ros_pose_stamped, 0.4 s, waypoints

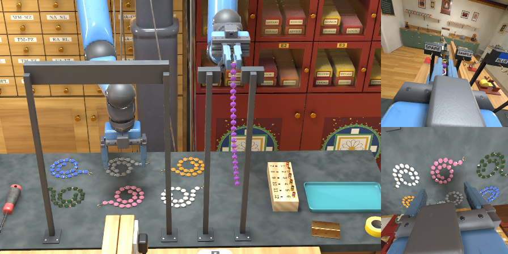R 569 -110 122, 0 0 -100, 0 -100 0, 94. L 664 168 478, 100 -6 0, -6 -100 0, 13. Base. Camera 1995 -48 1213, -82 7 -57, 8 100 1
right_pose: {position: {x: 0.5694, y: -0.1105, z: 0.1219}, orientation: {x: -1.000, y: 0.001, z: 0.000, w: 0.000}}
right_gripper: {position: 0.0940}
left_pose: {position: {x: 0.6639, y: 0.1682, z: 0.4783}, orientation: {x: 0.707, y: -0.020, z: 0.707, w: 0.020}}
left_gripper: {position: 0.0135}
base: {forward: 0.0000, left: 0.0000, turn_left: 0.000}

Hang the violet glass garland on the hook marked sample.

right_pose: {position: {x: 0.5695, y: -0.1104, z: 0.1217}, orientation: {x: -1.000, y: 0.001, z: 0.000, w: 0.000}}
left_pose: {position: {x: 0.6632, y: 0.1259, z: 0.4779}, orientation: {x: 0.706, y: -0.020, z: 0.708, w: 0.021}}
left_gripper: {position: 0.0108}
base: {forward: 0.0000, left: 0.0004, turn_left: 0.001}
